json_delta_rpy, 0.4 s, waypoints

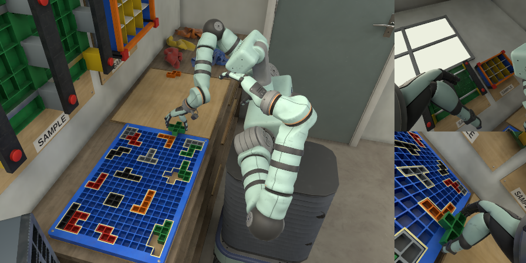R 455 12 77, 0 0 -100, 100 0 0, 71, tips 13 -2 104, 17 82 105, 3 82 105. L 196 265 475, 66 -48 -58, -63 7 -77, 81, tips 13 10 103, 18 -89 104, 3 -90 105. Base. Camera 114 1014 954, 18 -74 -65, -97 -25 2

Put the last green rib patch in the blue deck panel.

{"right": {"position": {"x": 0.4, "y": 1.4, "z": -0.1}, "rotation": {"roll": -0.1, "pitch": 0.0, "yaw": 0.0}, "grip": 0.70, "thumb": {"thumb_x": 0.3, "thumb_y": 18.4, "thumb_z": 0.8}, "index": {"index_x": 0.2, "index_y": -12.3, "index_z": 1.2}, "middle": {"middle_x": 0.1, "middle_y": -5.9, "middle_z": 0.2}}, "left": {"position": {"x": 0.2, "y": 2.3, "z": -0.6}, "rotation": {"roll": -0.1, "pitch": 0.0, "yaw": 0.0}}, "base": {"forward": -25.7, "left": 116.6, "turn_left": -0.6}}
